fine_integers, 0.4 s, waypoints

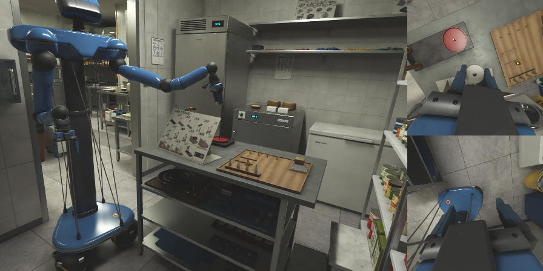R 268 -215 918, 15 0 -99, 8 -100 1, 94. L 664 601 1199, 14 27 -95, 92 -40 2, 40. Base. Camera 1592 -655 1383, -62 74 -26, 76 65 5
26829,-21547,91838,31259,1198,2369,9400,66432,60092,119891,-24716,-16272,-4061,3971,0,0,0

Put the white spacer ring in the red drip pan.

26845,-21506,91832,31258,1198,2362,9400,66449,60049,119848,-24789,-16176,-3999,2977,-2572,8528,-559
